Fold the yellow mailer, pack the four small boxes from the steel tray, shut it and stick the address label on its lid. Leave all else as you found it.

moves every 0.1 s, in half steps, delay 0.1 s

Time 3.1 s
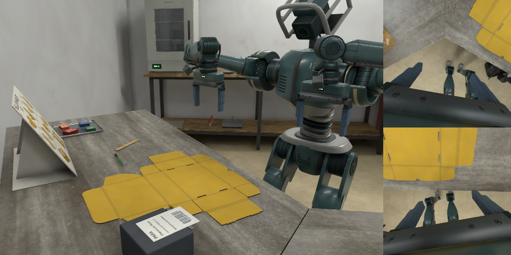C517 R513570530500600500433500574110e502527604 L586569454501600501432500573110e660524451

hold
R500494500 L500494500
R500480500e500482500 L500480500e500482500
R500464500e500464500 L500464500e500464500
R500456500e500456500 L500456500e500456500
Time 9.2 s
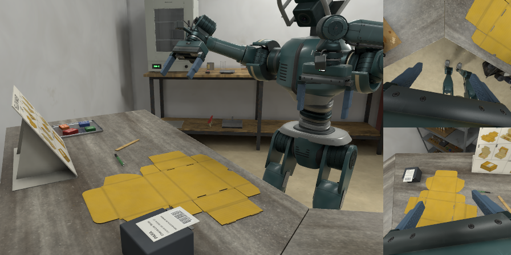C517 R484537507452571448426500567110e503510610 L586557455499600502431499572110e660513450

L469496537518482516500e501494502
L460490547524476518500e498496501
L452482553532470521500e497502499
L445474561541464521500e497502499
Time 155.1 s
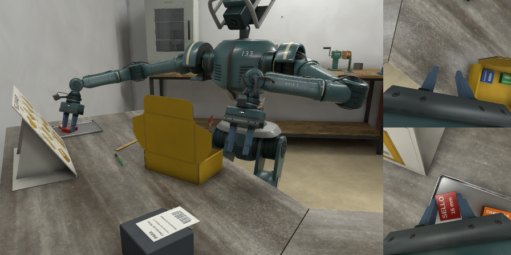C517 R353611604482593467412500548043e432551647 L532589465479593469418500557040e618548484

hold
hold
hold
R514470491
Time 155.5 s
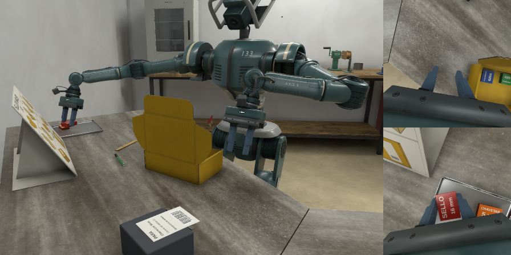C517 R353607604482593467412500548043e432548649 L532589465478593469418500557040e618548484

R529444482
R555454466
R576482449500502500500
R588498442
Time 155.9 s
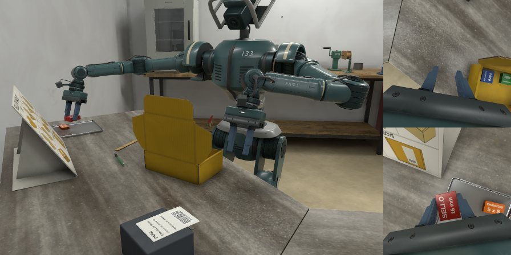C517 R361598598481593467412499548043e434544655 L532589465478593469418500557040e618548484

R588498443499502498500
R588496443501502497500
R587496444501502497500
R586496443499504498500
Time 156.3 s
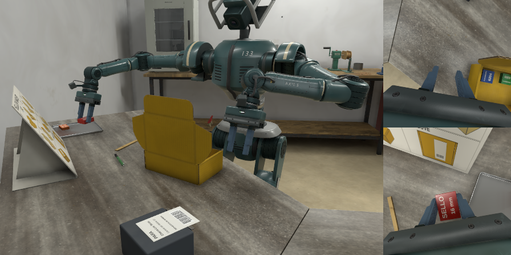C517 R380598585481593468413499550043e437539661 L532589465478593469418500557040e618548484

R584496443
R584496443500502500500
R584496443500502500500
R586496443
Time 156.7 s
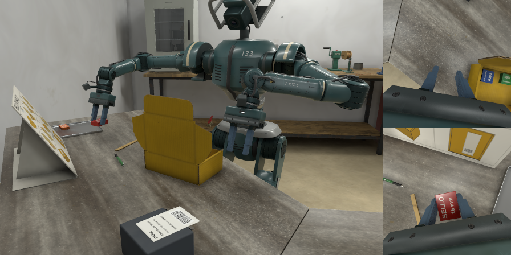C517 R399597573480593468414499552043e437540661 L532589465478593469418500557040e618548484

R587496444499502498500e486518469
R585494445500504500500
R584494443
R584496443
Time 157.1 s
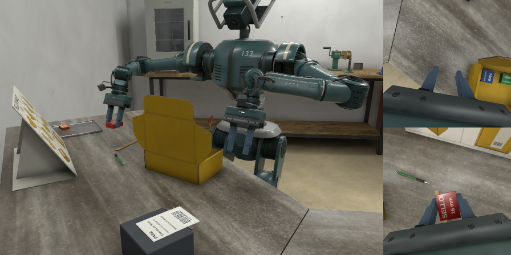C517 R418596560479593469416499554043e434545654 L532589465478593469418500557040e618548484

R584496443499502498500
R586496443
R585496441500502500500
R580496439500504500500
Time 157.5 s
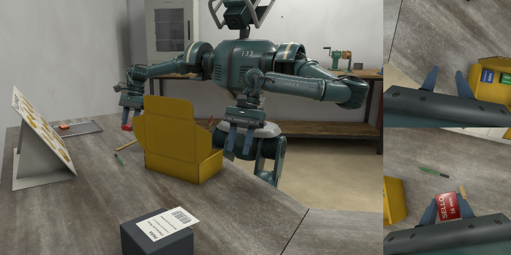C517 R437595547480593469416500555043e430553639 L532589465479593469418500557040e618548484

R575498434
R574500431500502500500e510526394
R573502429500502500500e518520392
R574500431500502500500e524518396
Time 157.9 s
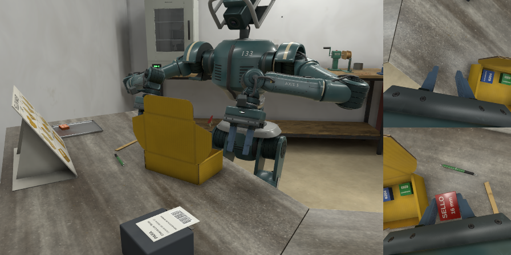C517 R454595532479593469418500557043e431561617 L532589465479593469418500557040e618548484

R575500434500502500500e531516402
R581504442e537514410
R587506451e543514416
R592508455e547512421
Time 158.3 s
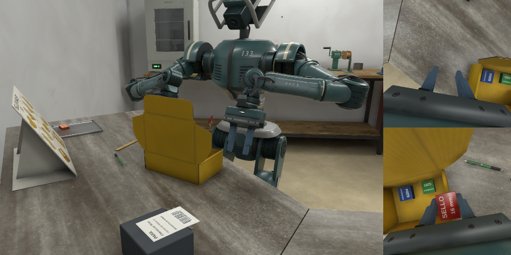C517 R472595519478593470419500558043e438564595 L532589465478593469418500557040e618548484

R592508455
R591508453
R591510453e552484427
R578518455e546480441
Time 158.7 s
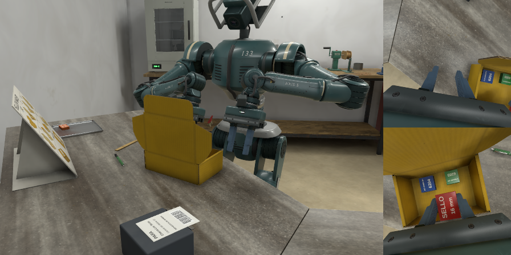C517 R492597508478593470419499558043e450567577 L532589465479593469418500557040e618548484

R560532459e544498457
R524560467
R495582471499500498500
R488576484
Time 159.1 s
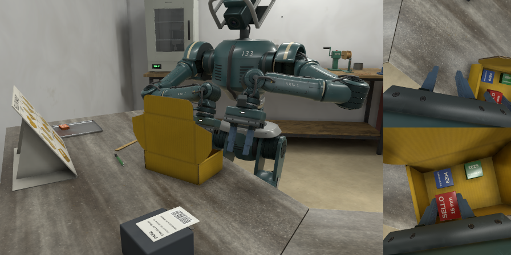C517 R502607500478593470419499558043e460566568 L532589465478593469418500557040e618548484

R495554494497500499512
R498528501
R498508501500500500500
R498500501
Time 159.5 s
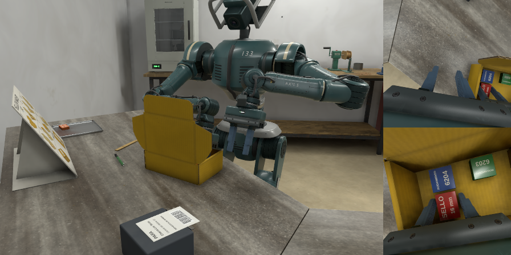C517 R501617499478593469419500558055e461571570 L532589465478593469418500558040e618548484

R501494502
R503464505
R507430510
R513416518e493464485
